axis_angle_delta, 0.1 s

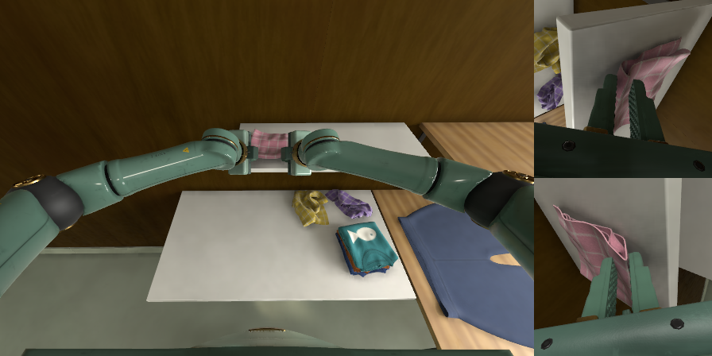R 575 -56 1185, 69 28 -67, -70 -1 -71, 14. L 579 46 1184, 69 -27 -67, 69 -1 72, 14. Base. Head 0 48. Camera 95 0 1614, 67 0 -74, 0 -100 0

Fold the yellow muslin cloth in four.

right position: -0.1 0.0 0.0
left position: -0.1 0.0 0.0; rotation: -0.36 -0.83 0.43 0.1
base: 0.0 0.0 0.0
